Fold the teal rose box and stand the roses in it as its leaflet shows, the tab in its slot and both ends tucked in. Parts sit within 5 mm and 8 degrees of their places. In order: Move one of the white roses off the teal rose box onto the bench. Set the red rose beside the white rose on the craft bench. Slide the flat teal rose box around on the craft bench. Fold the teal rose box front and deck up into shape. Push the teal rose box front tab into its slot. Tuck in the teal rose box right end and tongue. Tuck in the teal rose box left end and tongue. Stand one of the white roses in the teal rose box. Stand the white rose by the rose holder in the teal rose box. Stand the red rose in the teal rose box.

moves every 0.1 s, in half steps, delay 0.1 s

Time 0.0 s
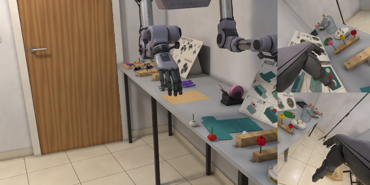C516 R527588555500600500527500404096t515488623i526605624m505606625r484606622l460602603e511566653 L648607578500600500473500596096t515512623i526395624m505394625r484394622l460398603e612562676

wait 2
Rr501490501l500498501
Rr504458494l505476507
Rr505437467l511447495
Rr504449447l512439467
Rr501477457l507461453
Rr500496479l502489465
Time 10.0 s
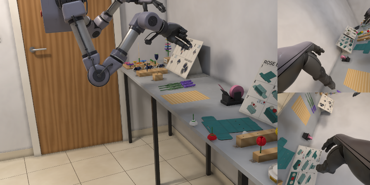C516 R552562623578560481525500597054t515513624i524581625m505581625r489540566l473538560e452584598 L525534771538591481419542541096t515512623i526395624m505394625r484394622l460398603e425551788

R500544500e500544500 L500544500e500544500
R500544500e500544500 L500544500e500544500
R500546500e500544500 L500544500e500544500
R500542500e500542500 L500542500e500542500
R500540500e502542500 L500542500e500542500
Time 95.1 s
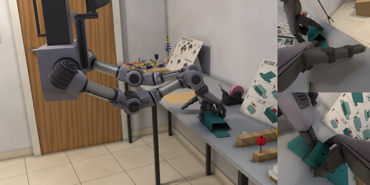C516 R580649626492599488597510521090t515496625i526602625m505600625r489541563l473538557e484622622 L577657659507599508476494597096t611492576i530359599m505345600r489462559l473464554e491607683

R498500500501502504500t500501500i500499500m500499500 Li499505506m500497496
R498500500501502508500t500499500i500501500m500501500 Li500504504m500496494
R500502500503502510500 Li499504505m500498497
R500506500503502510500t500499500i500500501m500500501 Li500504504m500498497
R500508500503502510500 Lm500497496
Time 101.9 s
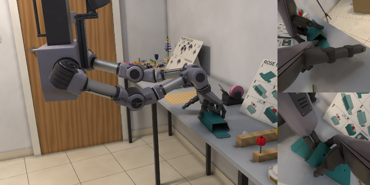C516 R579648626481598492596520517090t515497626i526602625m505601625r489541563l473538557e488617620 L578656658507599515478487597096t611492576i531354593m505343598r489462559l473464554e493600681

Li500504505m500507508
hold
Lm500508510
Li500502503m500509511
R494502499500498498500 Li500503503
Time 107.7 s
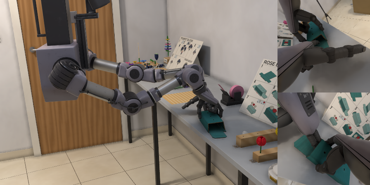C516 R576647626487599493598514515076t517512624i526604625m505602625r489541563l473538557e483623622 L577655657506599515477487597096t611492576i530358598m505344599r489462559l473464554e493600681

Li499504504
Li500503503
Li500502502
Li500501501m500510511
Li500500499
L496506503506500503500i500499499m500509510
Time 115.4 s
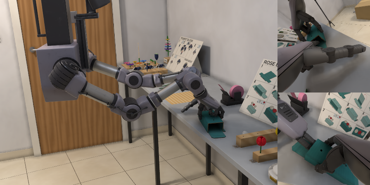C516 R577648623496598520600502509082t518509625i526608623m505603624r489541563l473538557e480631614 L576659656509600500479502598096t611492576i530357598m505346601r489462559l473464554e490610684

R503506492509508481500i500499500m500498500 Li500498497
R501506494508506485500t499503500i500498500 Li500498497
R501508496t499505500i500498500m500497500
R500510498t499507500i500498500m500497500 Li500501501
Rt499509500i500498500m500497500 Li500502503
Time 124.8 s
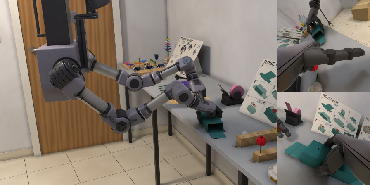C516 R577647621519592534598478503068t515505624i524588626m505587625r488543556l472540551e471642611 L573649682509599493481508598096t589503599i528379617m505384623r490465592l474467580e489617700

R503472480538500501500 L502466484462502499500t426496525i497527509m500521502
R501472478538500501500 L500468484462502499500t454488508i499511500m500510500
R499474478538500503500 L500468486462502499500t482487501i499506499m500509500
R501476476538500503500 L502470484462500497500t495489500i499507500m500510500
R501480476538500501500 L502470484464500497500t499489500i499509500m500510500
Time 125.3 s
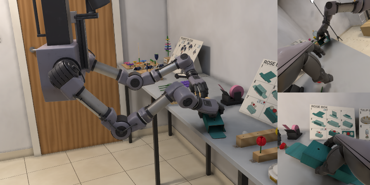C516 R577639616518576562598480496068t515505624i524588626m505587625r488543556l472540551e472643595 L573639676510591460482541590067t515493624i524410625m505411625r487434621l468433609e489618708

R501482474538500501500 L499482490478500499500t499488500i499511500m500511500
R502482472538500503500 L498494498490502501500t500488500i499511500m500511500
R502484470538500503500 Lt500488500i499511500m500511500
R501488474532500502500 L502500500500500500500t500490500i499511500m500511500
R499500494508500499500 Lt500496500i499506500m500505500
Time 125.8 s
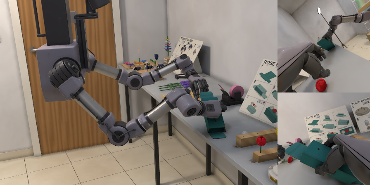C516 R578634610516553583598485490068t515505624i524588626m505587625r488543556l472540551e470644581 L573637675510586451483550585033t515476625i523427626m505428625r487434621l468433609e489618710

R498510518480500497500 Lt500497500i499506500m500505500
R498518532466500498500 Lt500497500i500502500m500501500
R500520534462500497500 Lt501490497i500505498m500503499
R498522530460500497500 Lt500499500i500501500m500501500
R499524526462500497500 L499502492t500502500i500501500m500501500
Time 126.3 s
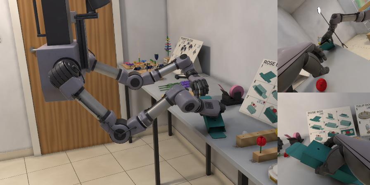C516 R577639616518576563598480496068t515505624i524588626m505587625r488543556l472540551e472644593 L573637675510587451483550585021t515469624i522434625m505433625r487434621l468433609e489618710

R499526526462500499500t504535495 L502510456
R499528524462500499500 L505520418
R497528522462500497500 L505526402
R498528518464500497500 L504532408
R498518514478500499500 L503546434
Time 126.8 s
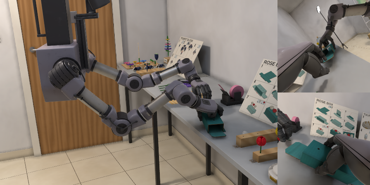C516 R577646620519591537598478503068t515505624i524588626m505587625r488543556l472540551e471642609 L574642656510587451483550585024t515472624i522434625m505433625r487434621l468433609e489618698

L502554454
L503536464
L503512464
L503502476
hold
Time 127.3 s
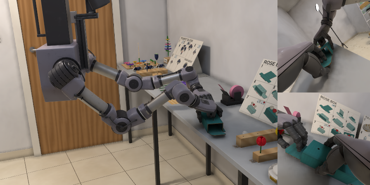C516 R577647621519592533598478503068t515505624i524588626m505587625r488543556l472540551e471642611 L575650646510587451483550585024t515473624i522434625m505433625r487434621l468433609e489616693

hold
hold
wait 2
R502500500
R504500501
hold
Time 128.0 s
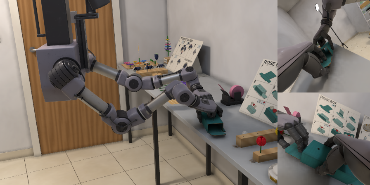C516 R577647621519592534598478503068t515505624i524588626m505587625r488543556l472540551e471641611 L575650646510587451483550585024t515473624i522434625m505433625r487434621l468433609e489616693

hold
Lm500501500
hold
R500502500498500500500t503534495i499484499 L498500500506500501500t500497500i500503500m500499500r500503500l501503500
R500506502494500499500i499484499m499486498 L496498498518500504500t500496500i500504500r500505500l501504500
R499508504492500499500t503533495i499485499 L497498494528500506500t500501500i500504500
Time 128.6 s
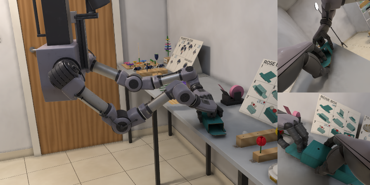C516 R577647621520593532598478504068t515505624i524588625m505587625r488543556l472540551e471641611 L574650646509589456482545588022t515471624i522436625m505432625r488436622l468435609e489616691

R499508504490500499500i499485499 L501498494531500506500t500499500i500499500r500503500l501503500
R499510504490500499500 L501500496531500506500t501489497i500504498m500503499
R499512504490500499500 L500500498531500506500t502478493i499509497m500506498r500501500
R499510504492500501500 L501500496529500506500t503472490i499513496m500508498r500504499
L501502496531500506500t503479491m500505498
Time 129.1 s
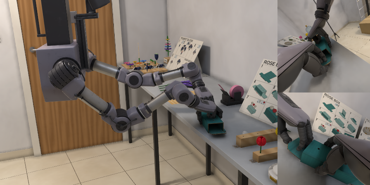C516 R578649622520595523597478506068t516505624i524589625m505588625r488543556l472540551e471641615 L574649646503599484481516597006t515460622i522441624m505437624r488440621l469438609e491607684

R500504502500500500500 L500506498526500505500t502483493
R498504502 Lt502487494i499507497m500502499r500502499
Rt502532496i499485500m499486498 L496510501t502485494i499509497m500502500l501503500
L496508501504500501500t502484493i499510497m500502501
Lt502483492
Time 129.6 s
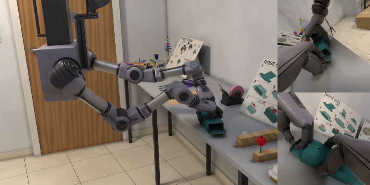C516 R578649622520595523597478506068t516505624i524589625m505588625r488543556l472540551e471641615 L575650647502600492480508598000t516458621i521444623m505441623r488440621l469441609e492602682

Lt502482492i499509497m500503500l500502500
Li499510497m500503499l500502500
Lt503481492
Lm500504499l500502500
Lt503480491i499510496
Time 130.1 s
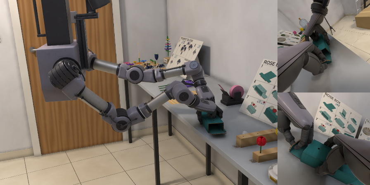C516 R578649622520595523597478506068t516505624i524589625m505588625r488543556l472540551e471641615 L575650647502600493480507598000t515458622i521445624m505442623r488440621l470443609e492602682

Lt502488495i499506498m500503499r500502500
L498500502498500500500t500498499i500501499m500500499r500501500l500499500
L496492498492500499500t500499500i500501500l500499500
L497480492482500498500i500501500
L500470486474500495500t500498499
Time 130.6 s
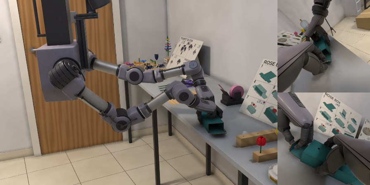C516 R578649622520595523597478506068t515505624i524589625m505588625r488543556l472540551e471641615 L574648646503599487480513597002t514461623i521445624m505442623r488441621l470443609e492605683

L500470482471500494500m500501501
L499474478469500494500t501496499m500502501
L499482478467500494500t501495498
L499484490467500494500
L499488524467500494500t501494498m500501499
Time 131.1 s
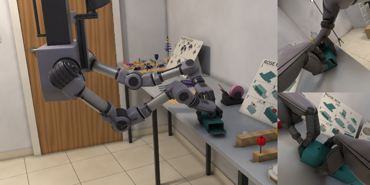C516 R577649622520595523597478506068t515505624i524589625m505588625r488543556l472540551e471641615 L574641640509590457482544588002t514461623i521445624m505443624r488440622l470443609e489613686

L497490554465500493500t502493497i500501499
L495500570465500493500m500502498r500502499
L494508560469500494500t501495498
L496508532t500504502i500499501m500499501l499497500
L499504508494500499500t500507503i500498501m500498502r500500501
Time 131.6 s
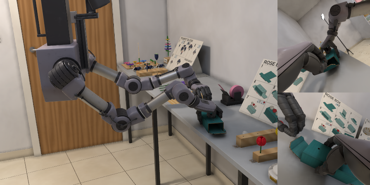C516 R577649622520595523597478506068t515505624i524589625m505588625r488543556l472540551e471641615 L574641652513577438485564576000t515457621i521445624m505444623r488442621l470443609e487621700

Lt500508503i500497501m500497502r500499501
hold
hold
Lm500499501
L498502500
Lt500501500i500499500
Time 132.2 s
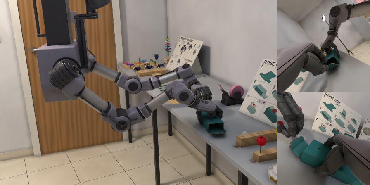C516 R578649622520595523597478506068t515505624i524589625m505588625r488543556l472540551e471641615 L574641652513577437485564575008t515464624i521442625m505441625r488441622l469440609e487621700

L498502500
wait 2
L502504498t500498500i500502500m500503500r500503500l500502500
L503506494t500496500i500504500m500505500r500505500l501504500
L503506492m500505500r500505500
L501506490t500496500i500504500m500506499r500505500l501504500
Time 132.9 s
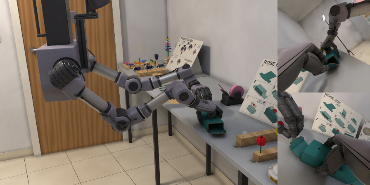C516 R578649622520595523597478506068t515505624i524589625m505588625r488543556l472540551e471641615 L574642651513577437485564575004t515463624i521443625m505444626r488444622l470443609e487621699

L499506490t500496500i500504500r500504500l501504500
L499506490i500504500m500503500l501504500
L500504484t500499500i500501500m500499500
L501500478t500494498i500503499m500501500
L501502474t501488496i500506498m500503499r500504500l501503500
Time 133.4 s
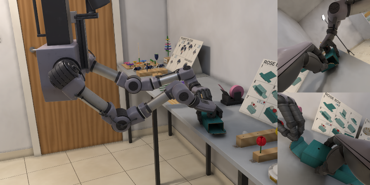C516 R578649622520595523597478506068t515505624i524589625m505588625r488543556l472540551e471641615 L574643648513577437485564575000t515459624i521447625m505449625r489449622l471448609e487620697

L501506474t501493498i500504499m500503500l501504500
L501514478t501495499m500503499
L498520482t501495498
L500524486t501493498i500505498r500497500l499498500
L499526490t501492497i500506498m500503499l499496500
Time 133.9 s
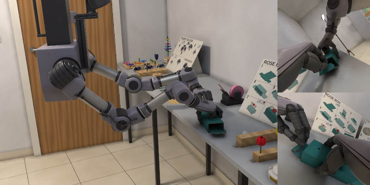C516 R578649622520595523597478506068t515505624i524589625m505588625r488543556l472540551e471641615 L575645643513577437485564575000t515457624i521447626m505450625r489453622l472452609e488618695

L499518496t501491497
Lt501490496i499507497m500503498
Lt502489496
Lt502488496i499508497m500504498
Lt502488495
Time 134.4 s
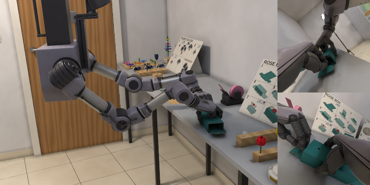C516 R578649622520595523597478506068t515505624i524589625m505588625r488543556l472540551e471641615 L575648642513577437485564575000t515456623i521447625m505450625r489449622l471448609e488618694

L500498502t501493498i500506498m500503499
L499488510498498500500t501498498i500503498m500500499r500498500l500498500
L497478522496498499500t500505500i500497500m500495500r499494500l499494500
L495478536494500499500t500510500i501493500m500492500r499493500l498493500
L497484542492502499500t500510501i501493500m500492500r499492500
